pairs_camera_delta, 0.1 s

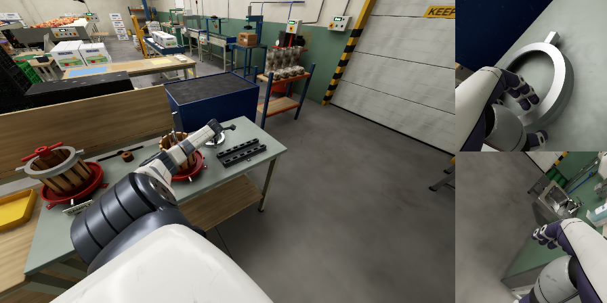R 612 157 -21, 0 74 68, 76 -44 48, 96, tips 15 -12 123, 21 106 124, 4 106 125, -13 107 122, -28 104 102. L -80 -48 972, -1 70 71, 27 69 -68, 36, tips 15 -22 124, 24 -73 125, 7 -72 125, -10 -40 66, -21 -39 60. Head 50 43. Camera 649, 0 -74 -68

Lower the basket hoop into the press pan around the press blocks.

R: position x=+0 y=+0 z=+0 | L: position x=+0 y=+1 z=+1 grip=-2 thumb thumb_x=+0 thumb_y=-3 thumb_z=+0 index index_x=+0 index_y=+2 index_z=+0 middle middle_x=+0 middle_y=+2 middle_z=+0 ring ring_x=+0 ring_y=+0 ring_z=+0 little little_x=+0 little_y=+0 little_z=+0 | head pan=-0.1 tilt=+0.0
